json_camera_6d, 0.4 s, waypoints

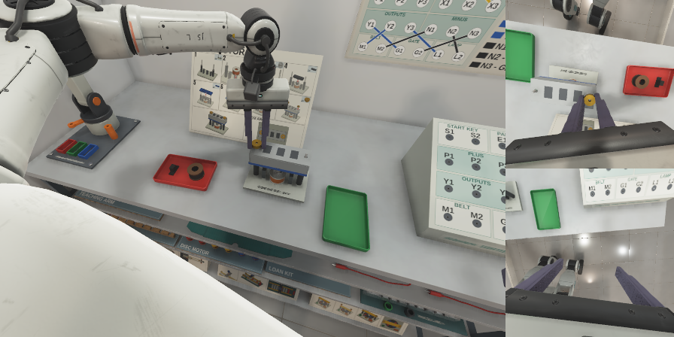R 370 154 233, 0 65 76, 87 37 -32, 128. L 10 -68 574, 0 65 76, -100 1 0, 25. Base. Head 29 49. Camera 531, 0 -65 -76
{"right": {"position": [0.370, 0.154, 0.233], "rotation": [0.491, -0.660, 0.568, 0.871, 0.372, -0.320], "gripper": 0.128}, "left": {"position": [0.010, -0.068, 0.574], "rotation": [0.006, 0.758, -0.652, -1.000, 0.005, -0.003], "gripper": 0.025}, "base": [0.000, 0.000, 0.000], "head": [0.513, 0.860]}

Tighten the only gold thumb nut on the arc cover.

{"right": {"position": [0.370, 0.154, 0.233], "rotation": [0.491, -0.660, 0.569, 0.871, 0.372, -0.320], "gripper": 0.128}, "left": {"position": [0.010, -0.068, 0.574], "rotation": [-0.753, 0.499, -0.429, -0.658, -0.570, 0.492], "gripper": 0.037}, "base": [0.000, 0.000, 0.000], "head": [0.512, 0.859]}
